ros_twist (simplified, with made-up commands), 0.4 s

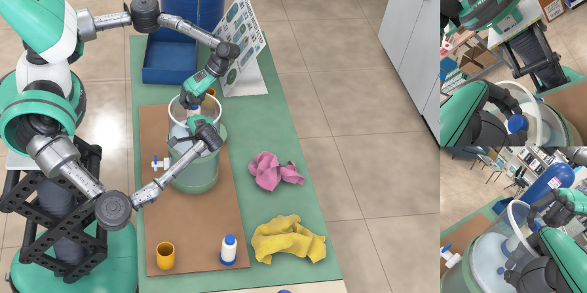R 450 -75 281, -1 28 -96, -15 95 28, 0, tips 15 39 124, 20 53 124, 3 49 124, -12 51 121, -27 62 109. L 458 46 322, 1 -1 -100, 95 31 0, 21, tips 17 -28 124, 24 -64 125, 6 -65 125, -10 -43 56, -22 -42 51. Base. Camera 347 -1291 1536, 11 68 -72, 99 -10 5

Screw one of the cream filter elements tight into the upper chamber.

right_twist: {linear: {x: 0.000, y: 0.000, z: 0.000}, angular: {x: 0.00, y: 0.00, z: 0.00}}
right_gripper: {position: 0.000}
right_thumb: {thumb_x: 0.000, thumb_y: 0.000, thumb_z: 0.000}
right_index: {index_x: 0.000, index_y: 0.000, index_z: 0.000}
right_middle: {middle_x: 0.000, middle_y: 0.000, middle_z: 0.000}
right_ring: {ring_x: 0.000, ring_y: 0.000, ring_z: 0.000}
right_little: {little_x: 0.000, little_y: 0.000, little_z: 0.000}
left_twist: {linear: {x: 0.002, y: 0.003, z: 0.003}, angular: {x: 0.01, y: 0.02, z: -1.75}}
left_gripper: {position: 0.006}
left_thumb: {thumb_x: -0.001, thumb_y: -0.011, thumb_z: -0.008}
left_index: {index_x: -0.001, index_y: 0.005, index_z: -0.003}
left_middle: {middle_x: -0.001, middle_y: 0.005, middle_z: -0.003}
left_ring: {ring_x: 0.000, ring_y: 0.000, ring_z: 0.000}
left_little: {little_x: 0.000, little_y: 0.000, little_z: 0.000}
cmd_vel: {linear: {x: 0.000, y: 0.000}, angular: {z: 0.000}}
